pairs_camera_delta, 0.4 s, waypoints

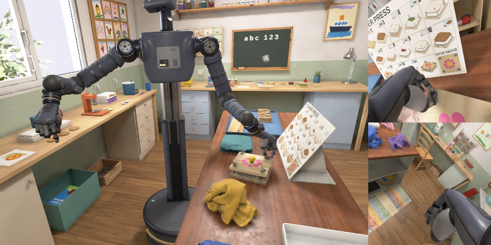R -487 64 879, 4 94 34, 6 33 -94, 0, tips 21 44 80, 17 48 125, 6 43 74, -10 40 66, -22 39 60. L 418 163 1138, 8 98 18, -98 12 -18, 7, tips 16 -31 125, 15 -63 126, 6 -43 74, -10 -40 66, -21 -39 59. Base. Camera 629, -5 -94 -34

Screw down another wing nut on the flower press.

R: position x=+1 y=+0 z=-1 rotation rx=+0.0 ry=+0.0 rz=+0.1 thumb thumb_x=+0 thumb_y=+0 thumb_z=+0 index index_x=+0 index_y=+0 index_z=+0 middle middle_x=+0 middle_y=+0 middle_z=+0 ring ring_x=+0 ring_y=-1 ring_z=+1 little little_x=+0 little_y=+0 little_z=+0 | L: position x=+0 y=+1 z=-2 rotation rx=+9.7 ry=+49.8 rz=+16.3 grip=-1 thumb thumb_x=-2 thumb_y=-1 thumb_z=-1 index index_x=+0 index_y=+1 index_z=-1 middle middle_x=+0 middle_y=+0 middle_z=+0 ring ring_x=-1 ring_y=+0 ring_z=+0 little little_x=+0 little_y=+0 little_z=+1 | base forward=+0 left=+0 turn_left=+0.0
